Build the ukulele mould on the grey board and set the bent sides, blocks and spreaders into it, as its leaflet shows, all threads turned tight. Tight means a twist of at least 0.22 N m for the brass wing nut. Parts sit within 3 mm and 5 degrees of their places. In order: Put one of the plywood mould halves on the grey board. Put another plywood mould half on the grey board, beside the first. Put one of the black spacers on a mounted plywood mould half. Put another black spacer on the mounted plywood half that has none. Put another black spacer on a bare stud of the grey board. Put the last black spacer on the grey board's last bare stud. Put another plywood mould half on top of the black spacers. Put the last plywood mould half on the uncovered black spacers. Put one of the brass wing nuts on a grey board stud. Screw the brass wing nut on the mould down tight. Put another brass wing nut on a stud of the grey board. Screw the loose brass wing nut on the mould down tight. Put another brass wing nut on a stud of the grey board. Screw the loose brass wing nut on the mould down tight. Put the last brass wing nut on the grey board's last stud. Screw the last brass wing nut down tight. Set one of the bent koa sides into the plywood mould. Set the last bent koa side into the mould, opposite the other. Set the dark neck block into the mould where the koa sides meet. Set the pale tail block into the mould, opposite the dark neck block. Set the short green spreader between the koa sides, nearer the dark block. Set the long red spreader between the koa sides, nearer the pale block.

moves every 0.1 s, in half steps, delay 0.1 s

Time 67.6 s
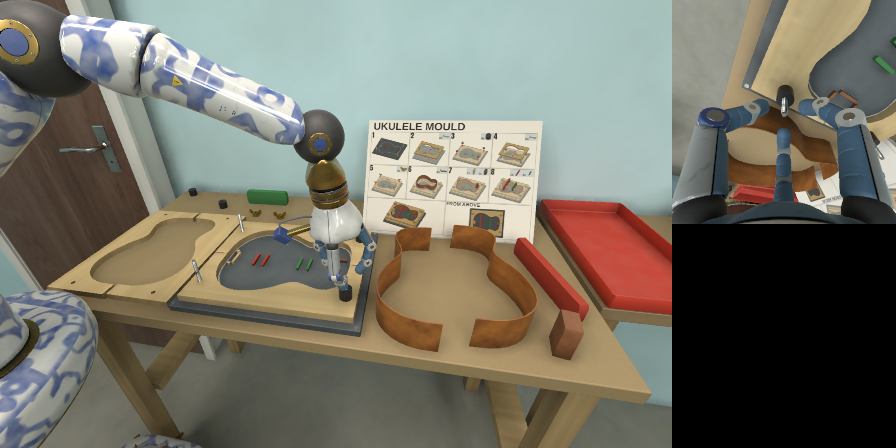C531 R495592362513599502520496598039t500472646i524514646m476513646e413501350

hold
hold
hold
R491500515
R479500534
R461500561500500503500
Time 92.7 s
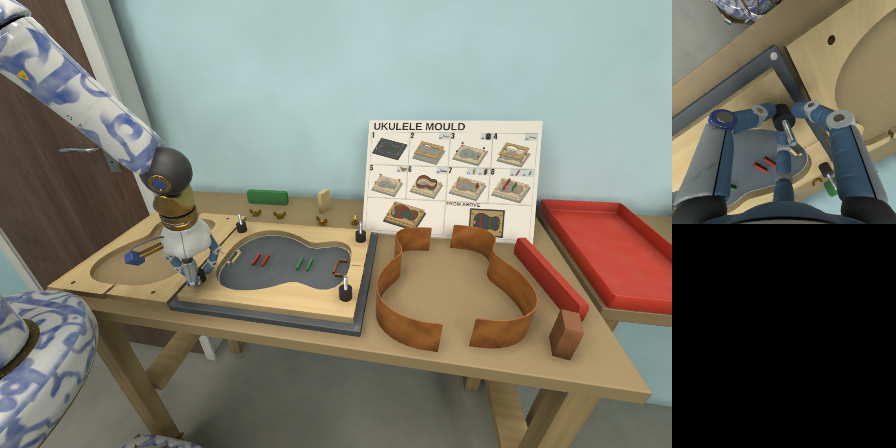C531 R418603378485597520471477593024t500480646i517509646m481510647e381479343

R500458500t500494500i506504500m495503500
R500442500t500493500i508505500m494504499
R500444500t500494501m495503500
R500458500t500496501
R500478500
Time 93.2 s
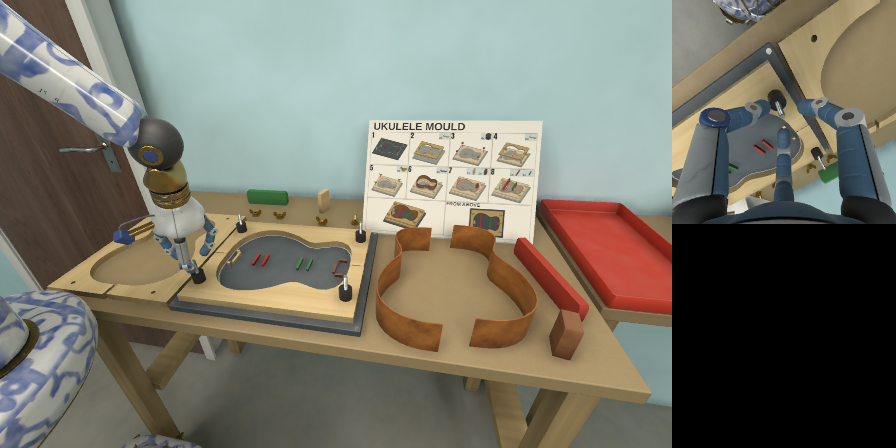C531 R418592378486597520471477593038t500473646i524513646m476514646e375476339

R500492500
Ri500501501
hold
R499498502500498500500t500497500i502502501m498502500
R490496510500492497500t500492500i507504500m493504500
R477494520501482496500t500487500i511506500m488507500
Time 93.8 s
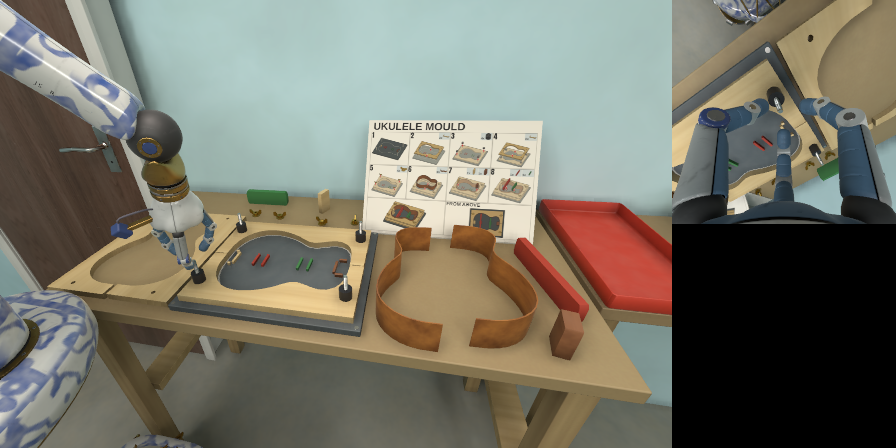C531 R418590378485597520470477593041t500471647i525515647m475514647e373475337

R458490535502464491500t500483500i515508500m485509500
R441486550501450488500t500482500i516509500m484509500
R431484560501442486500t500482500i517510500m484510500
R427486565501438486500t500487500m488507500
R427490565503436487500
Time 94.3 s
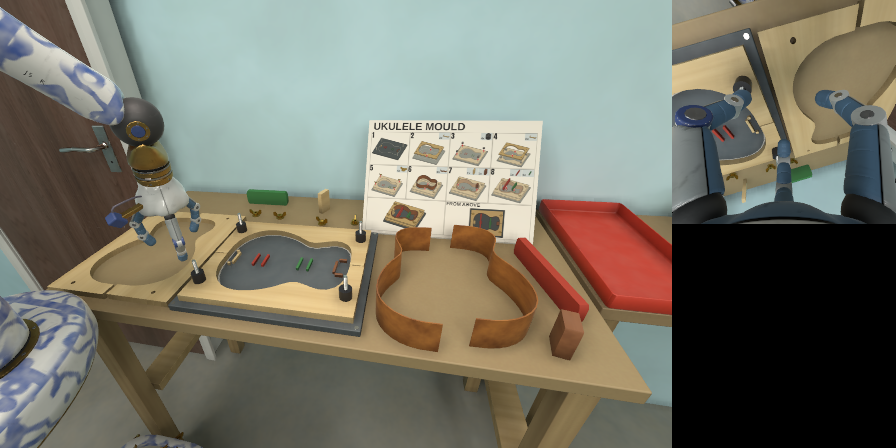C531 R406587388488598515439481577086t500448647i544525647m456525647e367474336

R427492565501436488500
R426496564501436488500
R424500565500436490500
R426504567500436490500
R427510565499438492500
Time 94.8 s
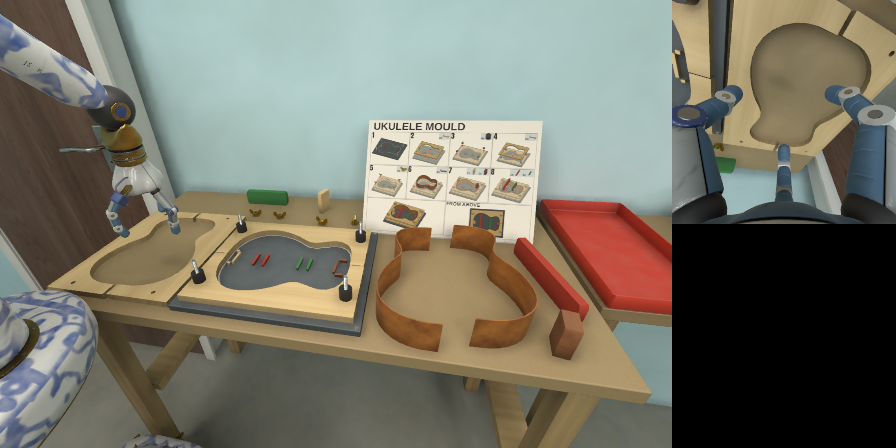C531 R385586406493599509403491524102t500441647i551530647m449530647e364475343

R426512564499438492500
R426516564499436492500
R427520565498436493500
R428524564498436493500
R430526562496438495500
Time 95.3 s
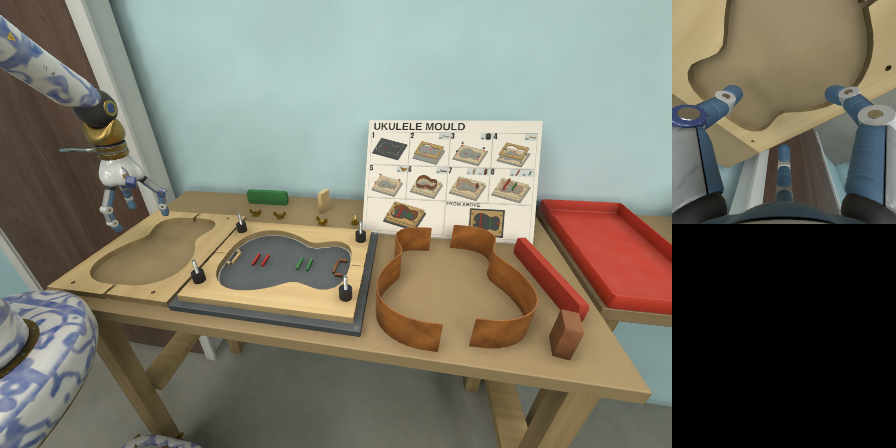C531 R368589421497600504404498473102t500441647i551530647m449530647e364478354

R433524557498444496500
R450520545500458497500
R468514528500472497500
R485506513500486500500
hold
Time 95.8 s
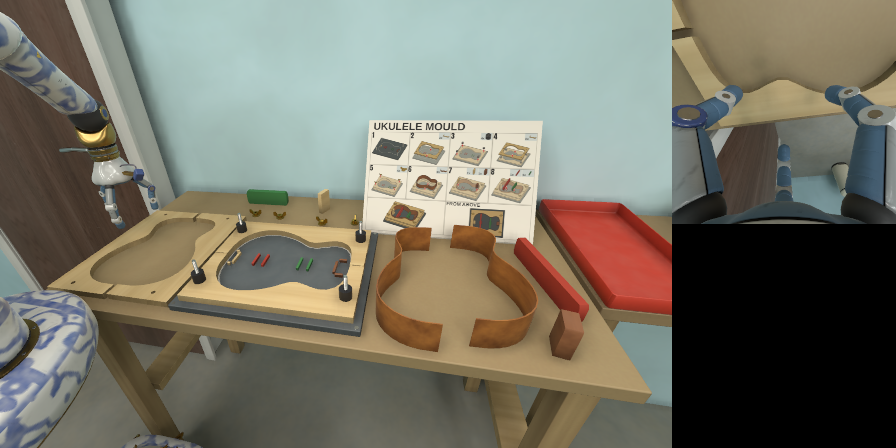C531 R353595434500600500424500435102t500441647i551530647m449530647e363485369

hold
hold
R500508500500500500500
R500520500
R500536500
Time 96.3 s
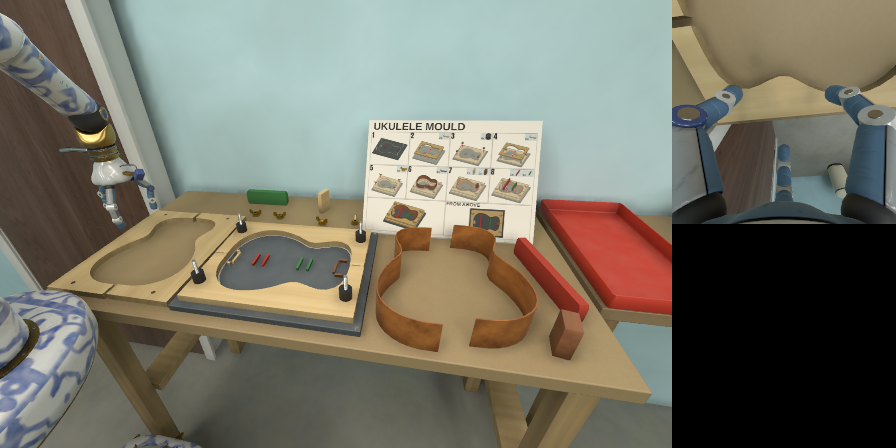C531 R352596435500600500426500433102t500441647i551530647m449530647e363486370

R500546500
R500550500
R500550500
R500542500
R501532498
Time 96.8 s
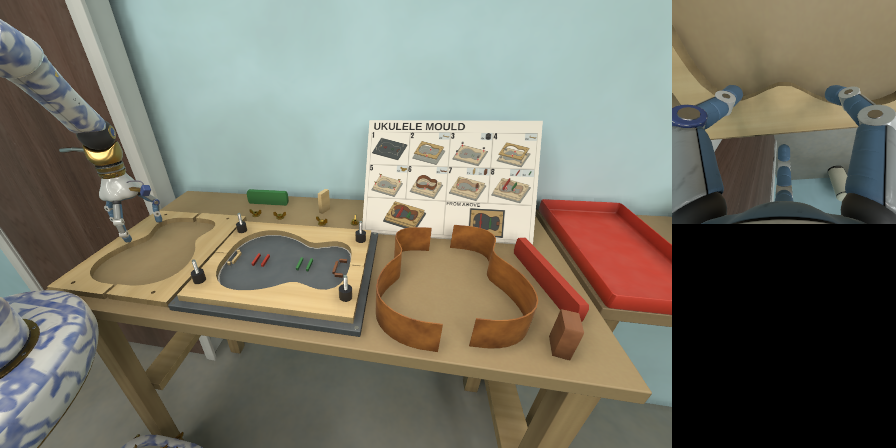C531 R352607435500600500426500433102t500441647i551530647m449530647e364490376

R501520498501500498500
R500512500
hold
hold
hold
